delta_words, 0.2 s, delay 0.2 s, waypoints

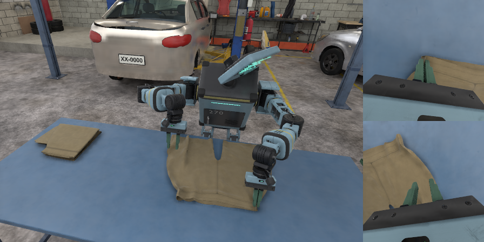R -27 621 817, -4 97 -22, -98 0 20, 29. L 322 745 603, -8 92 -37, -98 0 20, 3. Base. Camera 1588, 1 51 86, 100 -2 0

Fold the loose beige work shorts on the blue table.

R left 1 up 1 away 40 tipaway 2 L right 0 tipnear 1 close 3 B499500500
